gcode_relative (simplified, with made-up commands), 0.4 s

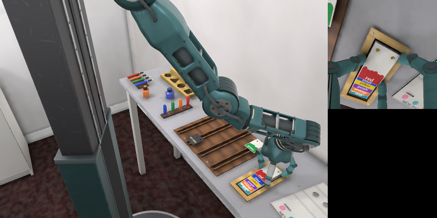R 469 16 19, 0 0 -100, 49 -87 0, 70, tips 0 -44 152, 37 21 152, -38 22 152. Base. Camera 151 -603 752, -5 81 -58, 100 2 -5

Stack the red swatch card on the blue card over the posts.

G91 G1 X0.0 Y0.0 Z0.0 A0.0 B0.0 C0.0 S70.8
M100 (thumb) 0.0 -2.6 0.3
M100 (index) 2.4 1.7 0.1
M100 (middle) -1.9 1.9 0.1
